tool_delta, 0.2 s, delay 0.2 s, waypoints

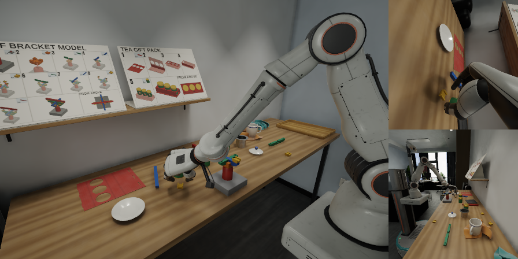R -67 486 714, 1 80 60, -100 0 2, 27, tips 21 33 177, 22 99 178, 9 62 106, -14 57 94, -30 55 85. Base. Camera 536, 0 34 94, 100 1 0

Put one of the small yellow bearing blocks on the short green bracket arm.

R504500506t500500500i500500500m500500499r500500500l499501499 B500500500
